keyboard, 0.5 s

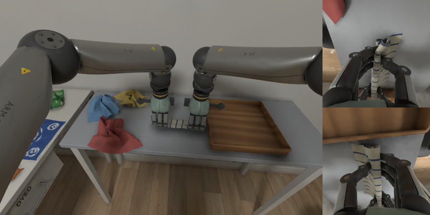R 145 505 473, -2 100 0, -10 -1 -99, 13, tips 0 -18 145, 23 12 146, 0 12 147, -23 12 147. L -1 504 486, 1 100 0, 11 0 99, 5, tips 0 13 143, 23 0 146, 0 -10 146, -23 -10 146. Base. Camera 550, 0 66 76, 100 0 0

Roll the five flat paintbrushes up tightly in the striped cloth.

R> x13 L> x5
